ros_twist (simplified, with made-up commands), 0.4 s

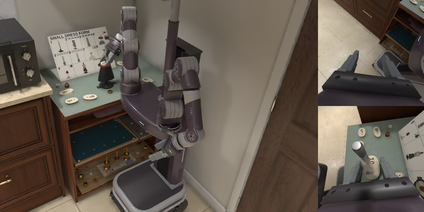R 73 -470 977, 67 4 -74, 8 -100 2, 52. L 251 331 940, 42 -58 -70, -82 -58 -1, 69. Base. Camera 872 1086 1884, -52 -63 -58, -80 59 7

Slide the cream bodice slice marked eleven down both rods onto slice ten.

right_twist: {linear: {x: -0.008, y: -0.001, z: 0.009}, angular: {x: 0.00, y: 0.00, z: 0.00}}
right_gripper: {position: 0.061}
left_twist: {linear: {x: 0.000, y: 0.000, z: 0.000}, angular: {x: 0.00, y: 0.00, z: 0.00}}
left_gripper: {position: 0.069}
cmd_vel: {linear: {x: 0.000, y: 0.000}, angular: {z: 0.000}}
